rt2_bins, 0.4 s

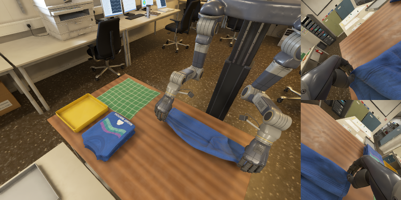R 496 -183 865, 4 0 -100, 100 0 4, 0, tips 16 43 122, 21 57 125, 4 58 125, -12 53 122, -27 55 109. L 494 233 864, 4 -1 -100, -100 2 -4, 1, tips 16 -43 122, 21 -60 125, 4 -59 124, -12 -56 122, -28 -57 109. Base. Camera 977 95 1514, -58 -46 -68, -63 78 1

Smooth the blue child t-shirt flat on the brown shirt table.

0 127 127 131 128 127 128 255 128 128 128 128 128 128 128 128 128 128 128 128 128 128 128 128 130 131 129 127 131 255 128 128 128 128 128 128 128 128 128 128 128 128 128 128 128 128 128 128
